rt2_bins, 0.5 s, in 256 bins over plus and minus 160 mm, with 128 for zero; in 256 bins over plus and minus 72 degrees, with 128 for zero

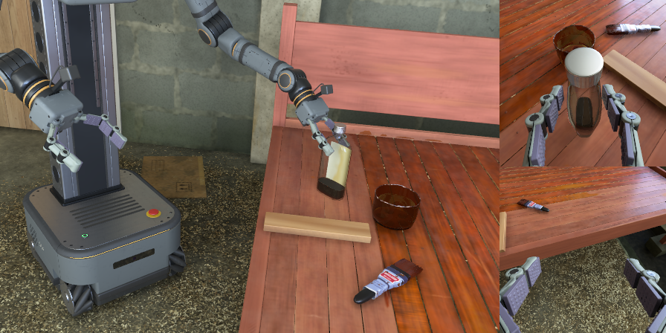R 612 -229 285, 77 35 -53, 42 -91 1, 106. L 598 427 147, 82 3 -58, 4 -100 0, 54. Camera 1392 -544 686, -68 58 -45, 62 78 6

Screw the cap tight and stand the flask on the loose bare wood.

0 128 128 128 128 128 128 0 129 128 98 128 128 128 125
